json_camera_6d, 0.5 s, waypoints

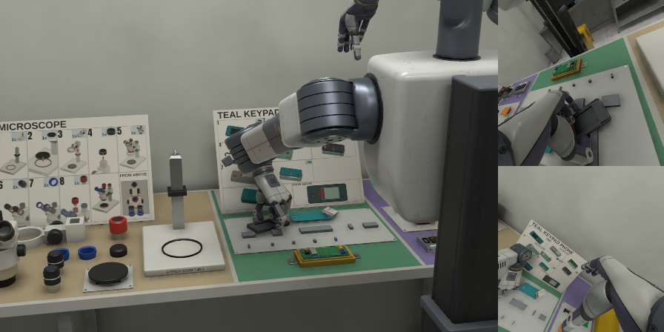R 248 -283 1632, 1 94 33, -17 -33 93, 96, tips 15 -12 123, 21 106 124, 4 106 125, -13 107 122, -28 104 102. L 52 159 1772, -6 95 31, -61 -28 74, 32, tips 15 -14 109, 16 -79 109, 6 -43 74, -10 -40 66, -21 -39 60. Base. Camera 1530, -1 -94 -33
{"right": {"position": [0.248, -0.283, 1.632], "rotation": [-0.985, 0.065, -0.160, -0.173, -0.327, 0.929], "gripper": 0.096, "thumb": [0.015, -0.012, 0.123], "index": [0.021, 0.106, 0.124], "middle": [0.004, 0.106, 0.125], "ring": [-0.013, 0.107, 0.122], "little": [-0.028, 0.104, 0.102]}, "left": {"position": [0.052, 0.159, 1.772], "rotation": [-0.790, 0.142, -0.597, -0.610, -0.284, 0.740], "gripper": 0.032, "thumb": [0.015, -0.014, 0.109], "index": [0.016, -0.079, 0.109], "middle": [0.006, -0.043, 0.074], "ring": [-0.010, -0.040, 0.066], "little": [-0.021, -0.039, 0.060]}, "base": [0.000, 0.000, 0.000]}

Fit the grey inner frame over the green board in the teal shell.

{"right": {"position": [0.248, -0.283, 1.633], "rotation": [-0.985, 0.065, -0.160, -0.173, -0.326, 0.929], "gripper": 0.096, "thumb": [0.015, -0.012, 0.123], "index": [0.021, 0.106, 0.124], "middle": [0.004, 0.106, 0.125], "ring": [-0.013, 0.107, 0.122], "little": [-0.028, 0.104, 0.102]}, "left": {"position": [0.052, 0.161, 1.773], "rotation": [-0.789, 0.143, -0.597, -0.611, -0.287, 0.738], "gripper": 0.027, "thumb": [0.016, -0.019, 0.107], "index": [0.016, -0.075, 0.107], "middle": [0.006, -0.043, 0.072], "ring": [-0.010, -0.040, 0.064], "little": [-0.021, -0.039, 0.059]}, "base": [0.000, 0.000, 0.000]}
